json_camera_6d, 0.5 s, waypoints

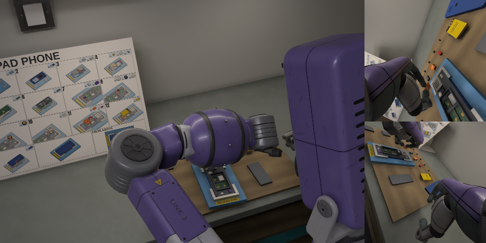R 319 88 1031, 0 78 63, -82 -36 44, 26, tips 16 18 106, 16 76 107, 6 43 74, -10 41 66. L 50 105 1003, -53 73 44, 26 63 -74, 2, tips 18 -33 107, 19 -57 109, 6 -43 68, -10 -41 61. Base. Camera 761, 0 -78 -63
{"right": {"position": [0.319, 0.088, 1.031], "rotation": [-0.567, 0.520, -0.639, -0.824, -0.357, 0.440], "gripper": 0.026, "thumb": [0.016, 0.018, 0.106], "index": [0.016, 0.076, 0.107], "middle": [0.006, 0.043, 0.074], "ring": [-0.010, 0.041, 0.066]}, "left": {"position": [0.050, 0.105, 1.003], "rotation": [0.812, 0.276, 0.515, 0.255, 0.625, -0.737], "gripper": 0.002, "thumb": [0.018, -0.033, 0.107], "index": [0.019, -0.057, 0.109], "middle": [0.006, -0.043, 0.068], "ring": [-0.010, -0.041, 0.061]}, "base": [0.000, 0.000, 0.000]}

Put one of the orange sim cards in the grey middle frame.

{"right": {"position": [0.319, 0.087, 1.030], "rotation": [-0.567, 0.519, -0.639, -0.824, -0.359, 0.439], "gripper": 0.026, "thumb": [0.016, 0.019, 0.106], "index": [0.016, 0.075, 0.107], "middle": [0.006, 0.043, 0.074], "ring": [-0.010, 0.040, 0.067]}, "left": {"position": [0.072, 0.128, 0.974], "rotation": [0.414, -0.040, 0.909, 0.864, 0.332, -0.379], "gripper": 0.000, "thumb": [0.018, -0.036, 0.105], "index": [0.019, -0.053, 0.107], "middle": [0.006, -0.043, 0.069], "ring": [-0.010, -0.041, 0.061]}, "base": [0.000, 0.000, 0.000]}
